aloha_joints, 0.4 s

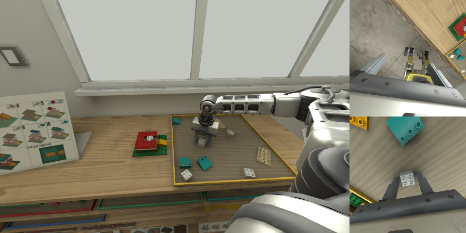R joints 80 78 -95 108 -97 76 -91, 379 -383 26, 0 0 -100, -85 -53 0, 48. L joints -12 141 44 101 144 -97 41, 338 221 397, 0 0 -100, 0 -100 0, 110. Torso joints 389. Base. Head -33 35. Camera 114 -48 459, 69 -45 -57, -54 -84 0
[-0.216, 2.464, 0.770, 1.761, 2.505, -1.694, 0.715, 1.00, 1.392, 1.361, -1.664, 1.887, -1.695, 1.332, -1.581, 0.44, 0.389, 0.000, 0.000, 0.000, -0.576, 0.610]

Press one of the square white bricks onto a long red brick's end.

[-0.216, 2.464, 0.770, 1.761, 2.505, -1.694, 0.715, 1.00, 1.390, 1.367, -1.663, 1.890, -1.692, 1.323, -1.585, 0.07, 0.389, 0.000, 0.000, 0.000, -0.575, 0.610]
